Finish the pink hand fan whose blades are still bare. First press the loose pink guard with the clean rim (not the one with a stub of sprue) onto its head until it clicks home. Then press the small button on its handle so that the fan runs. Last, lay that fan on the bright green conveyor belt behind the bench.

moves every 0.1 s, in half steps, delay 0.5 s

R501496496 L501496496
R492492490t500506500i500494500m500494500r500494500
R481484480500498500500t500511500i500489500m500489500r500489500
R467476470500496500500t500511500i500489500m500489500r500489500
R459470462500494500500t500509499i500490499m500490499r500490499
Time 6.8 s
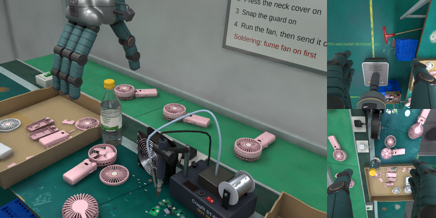C529 R459588459500600500434500425202t500381732i537616735m500616735r463616735e452415386 L257576432500600500566500575201t500620732i537383734m500383734r463383734e284439335

R456470457500494500500t500507499i500489499m500489499r500489499 L499496498
R454470456500494500500t500506500i500489500m500489500r500489500
R456470455499494502500t500507500i500488500m500488500r500488500
R461472452498494501500t500508500i500487500m500488500r500488500
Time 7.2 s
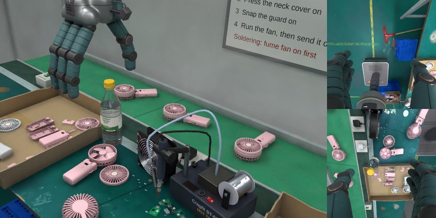C529 R455585456500600500435500424186t500391732i537605735m500605735r463605735e449412383 L257576431500600500566500575201t500620732i537383734m500383734r463383734e285439335

R477484448498494501500t500508500i500488500m500488500r500488500
R494500445498494501500t500509499i500488500m500488500r500488500
R513522454497494503500t500509499i500488500m500488500r500488500
R525540468497494503500t500510500i500488500m500488500r500488500
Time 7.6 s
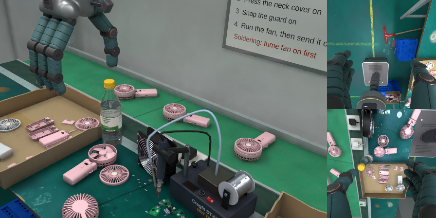C529 R445580447501600501439501421164t500399732i537591735m500591735r463591735e440404376 L257576432500600500566500575201t500620732i537383734m500383734r463383734e284439335

R530552481498494501500t500510500i500488500m500488500r500488500
R530554488500494500500t500512500i500488500m500488500r500488500
R530552489500494500500t500512500i500488500m500488500r500488500
R530552489500494500500t500512500i500488500m500488500r500488500
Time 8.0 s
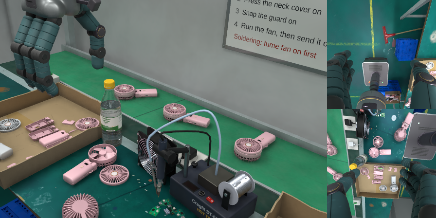C529 R443580437501600501442501418137t500410732i537575734m500576734r463576734e436401371 L257576431500600500566500575201t500620732i537383734m500383734r463383734e285439335

R532552490501494498500t500511500i500488500m500488500r500488500
R533552492501494498500t500512500i500488500m500488500r500488500
R533552492502496499500t500512500i500490500m500490500r500490500e542542534
R531552492502496499500t500512500i500495500m500495500r500495500e541542534
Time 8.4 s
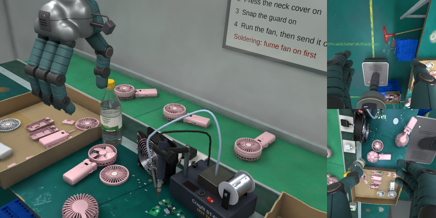C529 R449592434499600500446499416110t500423732i537560734m500561734r463561734e445407378 L257576432500600500566500575201t500620732i537383734m500383734r463383734e285439335

R531552492501494498500t500512500i500497500m500497500r500497500e534544534
R529552491501494498500t500512500e529544537
R529554493502494499500t500501500e525544538
R531552494503494497500t500509498i500494499m500494499r500494499e522544539
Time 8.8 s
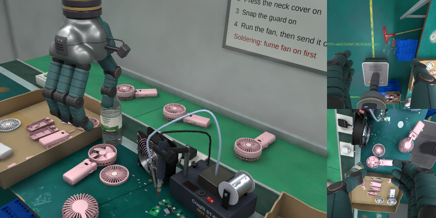C529 R456605433499600499450499413082t500436732i537546735m500546735r463546735e454416386 L257576432500600500566500575201t500620732i537383734m500383734r463383734e285439335

R527554493501494498500t500503500i500499500m500499500r500499500e520548541
R524554494501494498500t500505500i500501500m500501500r500501500e516548542
R518550495t500504500i500499500m500499500r500499500
R509540496t500516496i500493498m500492498r500492498
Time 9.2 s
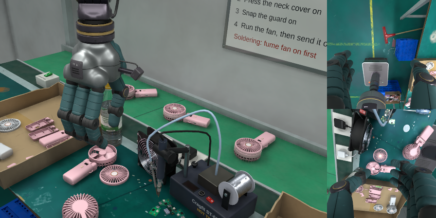C529 R462617432499600500454499411067t500448732i537543734m500544734r463544734e462425392 L257576432500600500566500575201t500620732i537383734m500383734r463383734e285439335

R502524499t500501500i500502500m500501500r500501500
R501510498i500504501m500504501r500504501
hold
R501496498t500497501
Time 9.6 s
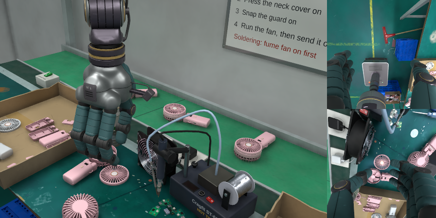C529 R467630431499600499458499409060t500453732i537541734m500542734r463542734e467435399 L257576432500600500566500575201t500620732i537383734m500383734r463383734e284439335

hold
hold
hold
hold
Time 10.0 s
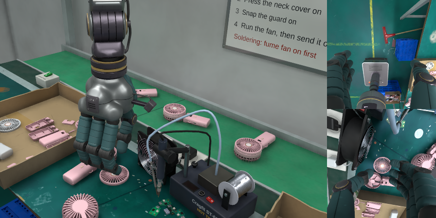C529 R468634430500600500457500409059t500456731i537542734m500542734r463542734e467438403 L257576432500600500566500575201t500620732i537383734m500383734r463383734e284439335

hold
R501494496
R502494494
R501494496
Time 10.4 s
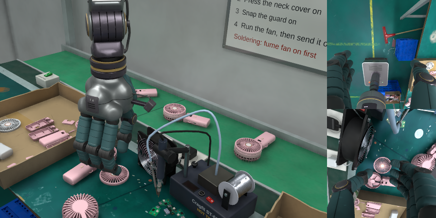C529 R468634431500600500458500409060t500454732i537543735m500543735r463543735e466438403 L257576432500600500566500575201t500620732i537383734m500383734r463383734e284439335

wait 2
R498518491
R497538487
R497542489
R499532496
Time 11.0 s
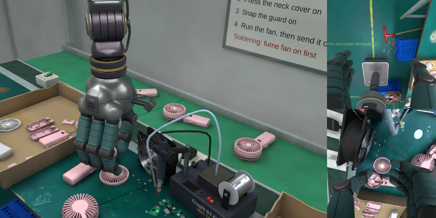C529 R468634430500600500458500409060t500454732i537543735m500543735r463543735e466438403 L257576432500600500566500575201t500620732i537383734m500383734r463383734e284439335

R499520496
R499512496
hold
R501500498
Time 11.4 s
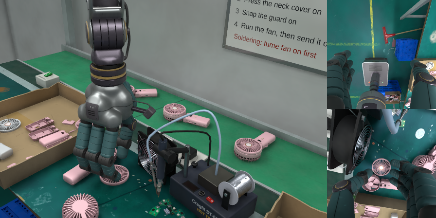C529 R467641429499600500458500409060t500454732i537543735m500543735r463543735e465443408 L257576432500600500566500575201t500620732i537383734m500383734r463383734e284439335

R501498498
hold
Rt500502500i500497500m500497500r500497500
Rt500508500i500492500m500491500r500492500
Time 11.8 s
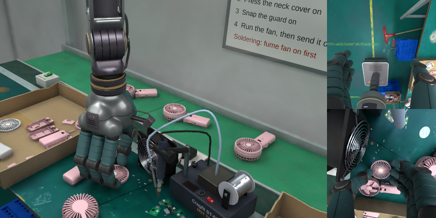C529 R467644429500600500457500409060t500454732i537543735m500543735r463543735e464446412 L257576432500600500566500575201t500620732i537383734m500383734r463383734e284439335

Rt500512500i500488500m500488500r500488500
Rt500507500i500499500m500494500r500499500
Rt500504499i500499499m500497499r500499499
R501502498t500508497i500498499m500494498r500498499
Rt500512496i500494499m500492498r500494499
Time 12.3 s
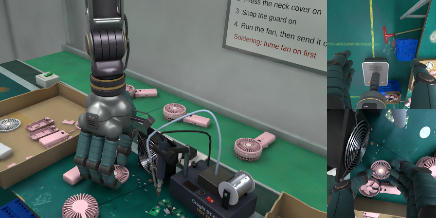C529 R467644429500600500458500409059t500455732i537541735m500542735r463541735e464446412 L257576432500600500566500575201t500620732i537383734m500383734r463383734e284439335

Ri500495499m500491498r500495499
hold
hold
R499496496
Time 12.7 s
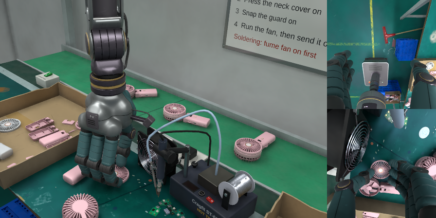C529 R467644429500600499458499409050t500461732i537535734m500539735r463535734e464446412 L257576432500600500566500575201t500620732i537383734m500383734r463383734e284439335

R499490496
R501484498
R498476499
R496462499500506500500
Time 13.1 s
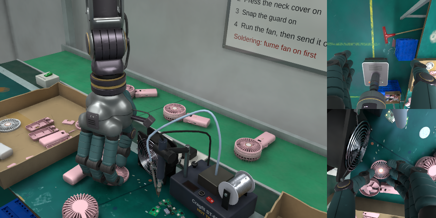C529 R467644429500600499458499409050t500462732i537530733m500540735r463530733e464446412 L257576432500600500566500575201t500620732i537383734m500383734r463383734e284439335

R493452502500514500500
R486460507502524501500
R480474511502532501500
R477484515500538500500
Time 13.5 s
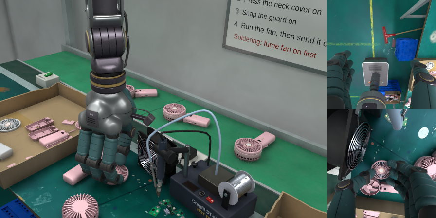C529 R467642429500600500458500409050t500463731i537530733m500541736r463530733e464444410 L257576432500600500566500575201t500620732i537383734m500383734r463383734e284439335

R475488516499538502500
R477488517499536502500
R481488518500536500500
R482488520500536500500
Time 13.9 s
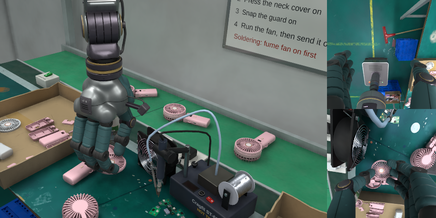C529 R465634431500600501443501418050t500463731i537530733m500541736r463530733e461437406 L257576431500600500566500575201t500620732i537383734m500383734r463383734e284439335

R484488522500536500500
R489488524500536500500
R493486527500536500500
R497488526500536500500
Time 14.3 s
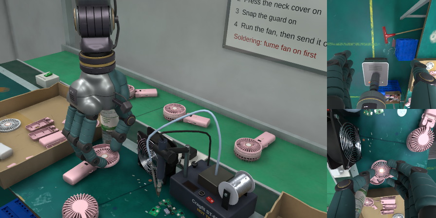C529 R460632435500600500422500437050t500463731i537530733m500541736r463530733e457436408 L257576432500600500566500575201t500620732i537383734m500383734r463383734e285439335

R497488526502536501500
R497488526502534501500
R498488522500528500500
R498492514500518500500
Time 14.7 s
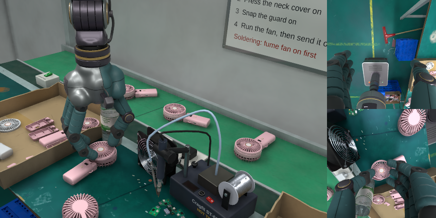C529 R457630440500600500408500461050t500463731i537530733m500541736r463530733e453435409 L257576432500600500566500575201t500620732i537383734m500383734r463383734e285439335

R500494506502510501500
R501496498
R501496496502502501500
hold
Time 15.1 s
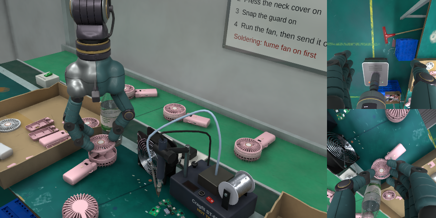C529 R457628446500600500401500486050t500463731i537530733m500541736r463530733e451435410 L257576432500600500566500575201t500620732i537383734m500383734r463383734e285439335

R501496498
hold
hold
R502514499
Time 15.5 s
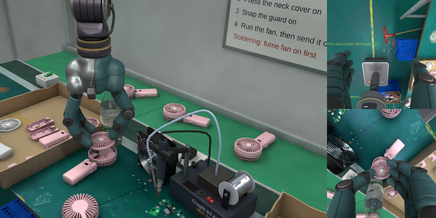C529 R457628447500600500400500491050t500463731i537530733m500541736r463530733e451435410 L257576432500600500566500575201t500620732i537383734m500383734r463383734e285439335

R504532501
R502536501
R502524501
R501514496501500498500
R501508496
R499508498
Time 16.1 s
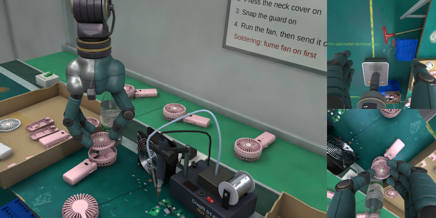C529 R457630447500600500400500491050t500463731i537530733m500541736r463530733e452438413 L257576431500600500566500575201t500620732i537383734m500383734r463383734e285439335

R499510498
R499514498
R499520498
R501526496
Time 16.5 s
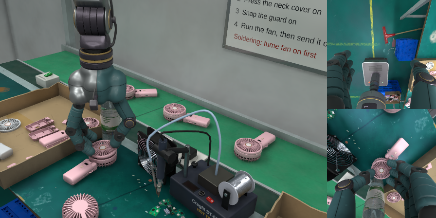C529 R457636448500600500400500491050t500463731i537530733m500541736r463530733e452442416 L257576432500600500566500575201t500620732i537383734m500383734r463383734e285438335

R501532496
R501534496
R501534496
R501526496
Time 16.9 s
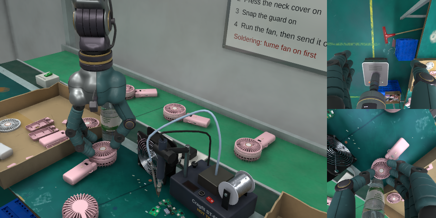C529 R457637448500600500400500491050t500463731i537529732m500541735r463530733e453442416 L257576431500600500566500575201t500620732i537383734m500383734r463383734e285439335

R501514496
R501504496
R499496496
R499494496
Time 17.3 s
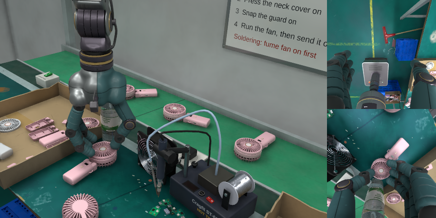C529 R457637448499600499400499491050t500462731i537529732m500541734r463530733e453443416 L256576431500600500566500575201t500620732i537383734m500383734r463383734e285439335

hold
hold
hold
hold
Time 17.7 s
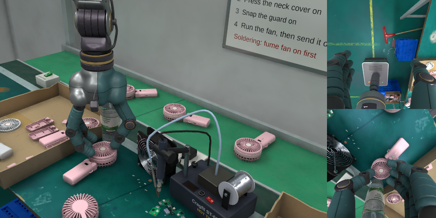C529 R457637448499600499400499491050t500463731i537530732m500541735r463530733e453442415 L257577432500600500566500575201t500620732i537383734m500383734r463383734e285439335

R499486496498500501500
R501478496497500503500
R501486498
R501502496
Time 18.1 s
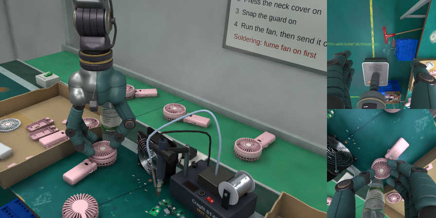C529 R457636448500600500400500491050t500464731i537530733m500542735r463530733e452442416 L257576432500600500566500575201t500620732i537383734m500383734r463383734e285439335

R501512498
R501512498
R501510498
R501508496
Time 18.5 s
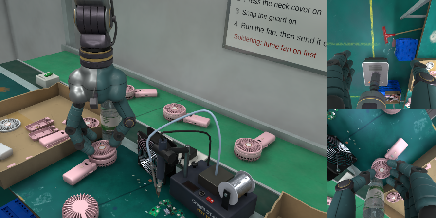C529 R457634447499600499400499491050t500464731i537530733m500542736r463530733e454440414 L257576432500600500566500575201t500620732i537383734m500383734r463383734e284439335

R501514496
R501522496
R501526498
R501532498
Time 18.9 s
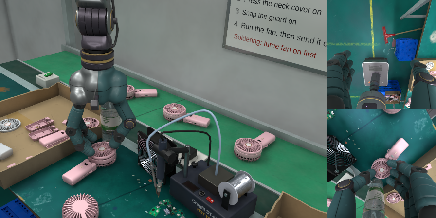C529 R457637448498600499400498491050t500464731i537530733m500542735r463530733e455442415 L257576432500600500566500575201t500620732i537383734m500383734r463383734e285439335

R501536496
R501540496
hold
hold
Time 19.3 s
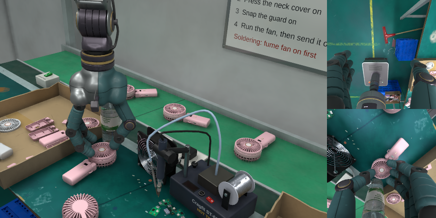C529 R457637448498600499400498491050t500464731i537529732m500542735r463530733e456443415 L256576431500600500566500575201t500620732i537383734m500383734r463383734e285439335

R499526496
R499512496
R499502496
R499494496
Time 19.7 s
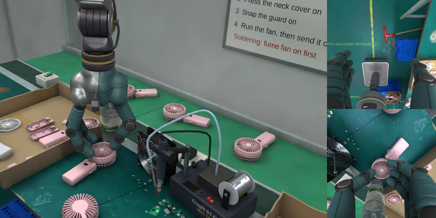C529 R457637448498600498400497491050t500465730i537530732m500543734r463530733e456444415 L256576431500600500566500575201t500620732i537383734m500383734r463383734e285439335

R499492496
R499492498
R501492498
hold
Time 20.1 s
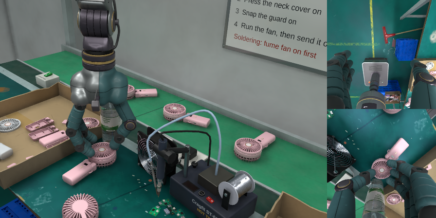C529 R457637448497600498400497491050t500465730i537530732m500543735r463530733e456443415 L257577432500600500566500575201t500620732i537383734m500383734r463383734e285439335

hold
hold
R499500498
R499502496
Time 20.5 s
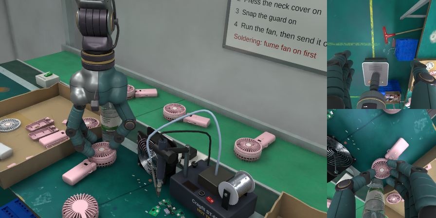C529 R457637448498600499400498491050t500465730i537530733m500543736r463530733e455442415 L257576432500600500566500575201t500620732i537383734m500383734r463383734e285439335

R501502496t500504499i500503501m500491498r500503501
Rt500497500i500508501m500496498r500508501
Rt500492501i500512502m500499499r500511501
Rt500491501i500511502
Ri500508501
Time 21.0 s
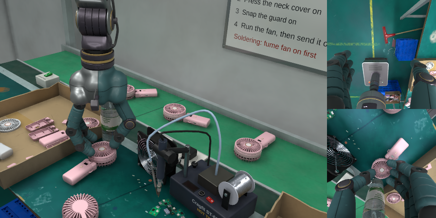C529 R457637448498600499400498491050t500465731i537530733m500542736r463530733e454442415 L257576432500600500566500575201t500620732i537383734m500383734r463383734e285439335

Rt500494501i500503500
Rt500496501
R501498498t500497501i500499500
hold
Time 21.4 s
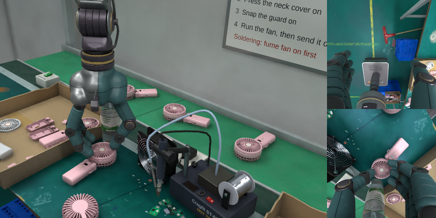C529 R457637447498600499400498491052t500461731i537538734m500542735r463539734e455443415 L257576432500600500566500575201t500620732i537383734m500383734r463383734e285439335

hold
R501488498
R499480496500502500500
R495476480498512501500t500501500
R490478462496522501500
R488484453496528501500
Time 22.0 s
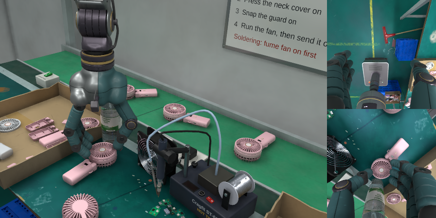C529 R457637447498600499400498491059t500454732i537542735m500542735r463541734e455443415 L257576432500600500566500575201t500620732i537383734m500383734r463383734e285439335

R485490450494532500500
R486494446492534500500
R486494446491534502500
R487494447493532502500
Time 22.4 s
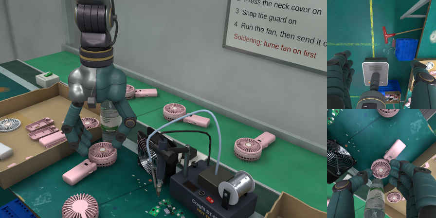C529 R456633444498600497400498499059t500454732i537541735m500542735r463541734e453439413 L257576432500600500566500575201t500620732i537383734m500383734r463383734e285439335

R486494446493532502500
R486496446491534502500
R485496448491532502500
R489500456494526500500
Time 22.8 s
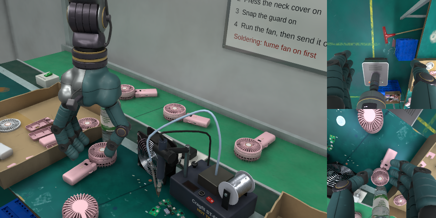C529 R453632433497600494403498525059t500455732i537541735m500542735r463541734e451436412 L257576432500600500566500575201t500620732i537383734m500383734r463383734e285439335

R493502465496520501500
R494502478496512501500
R497500487498506501500
hold
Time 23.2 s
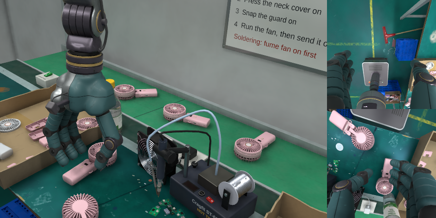C529 R450632422494599490412499548059t500455732i537541735m500542735r463541734e451435411 L257576432500600500566500575201t500620732i537383734m500383734r463383734e285439335

hold
hold
R499512496
R500526494500502500500
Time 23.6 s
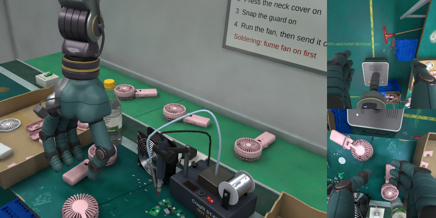C529 R449633417493599489418500557059t500455732i537541735m500542735r463541734e452435411 L257576432500600500566500575201t500620732i537383734m500383734r463383734e285439335

R500528494
R501518496
R499510496
R501506496r500502501
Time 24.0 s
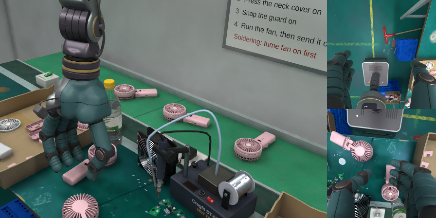C529 R449634417492599488418500557059t500455732i537541735m500542735r463541734e453436411 L257576431500600500566500575201t500620732i537383734m500383734r463383734e285439335

R501496496t500501500r500503502
R500486500
R490482520504500495500r500503502
R480482542511500491500
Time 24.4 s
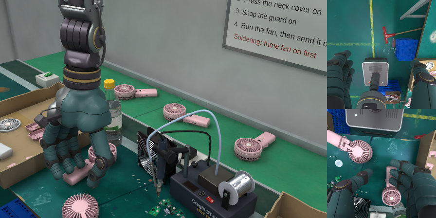C529 R449638416492599489418500558059t500455732i537541735m500542735r463540733e454441414 L257576432500600500566500575201t500620732i537383734m500383734r463383734e285439335

R474490549513500489500r500500499
R478498544513500489500r500499499 L499498496
R487500525
R496498507503500497500
